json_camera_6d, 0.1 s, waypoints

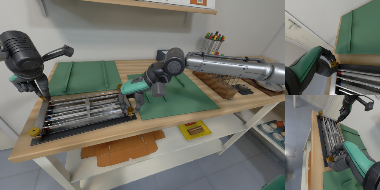R -43 50 425, -10 77 63, -96 -24 15, 16, tips 14 30 124, 24 60 125, 6 61 125, -10 40 58, -21 40 53. L -357 1 436, -11 77 63, 80 45 -41, 16, tips 16 -30 124, 24 -60 125, 6 -61 125, -10 -40 58, -21 -40 53. Base. Head -22 25. Camera 1185, 10 -77 -63
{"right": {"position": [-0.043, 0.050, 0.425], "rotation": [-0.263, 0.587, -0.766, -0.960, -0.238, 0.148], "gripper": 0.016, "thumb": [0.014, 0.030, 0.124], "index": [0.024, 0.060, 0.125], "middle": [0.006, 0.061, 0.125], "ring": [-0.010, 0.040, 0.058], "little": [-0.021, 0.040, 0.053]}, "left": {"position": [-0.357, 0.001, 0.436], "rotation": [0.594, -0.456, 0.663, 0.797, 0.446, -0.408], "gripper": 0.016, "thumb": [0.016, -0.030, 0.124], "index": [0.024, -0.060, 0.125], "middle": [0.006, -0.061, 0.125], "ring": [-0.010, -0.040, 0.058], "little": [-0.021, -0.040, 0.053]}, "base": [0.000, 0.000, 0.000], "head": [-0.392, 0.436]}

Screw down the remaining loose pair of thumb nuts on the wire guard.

{"right": {"position": [-0.043, 0.052, 0.426], "rotation": [-0.486, 0.516, -0.705, -0.869, -0.371, 0.328], "gripper": 0.001, "thumb": [0.017, 0.051, 0.117], "index": [0.022, 0.052, 0.122], "middle": [0.006, 0.054, 0.122], "ring": [-0.010, 0.041, 0.057], "little": [-0.021, 0.041, 0.052]}, "left": {"position": [-0.358, 0.001, 0.436], "rotation": [0.774, -0.333, 0.538, 0.624, 0.546, -0.559], "gripper": 0.002, "thumb": [0.016, -0.049, 0.118], "index": [0.023, -0.053, 0.122], "middle": [0.006, -0.053, 0.121], "ring": [-0.010, -0.040, 0.058], "little": [-0.021, -0.041, 0.052]}, "base": [0.000, 0.000, 0.000], "head": [-0.389, 0.435]}
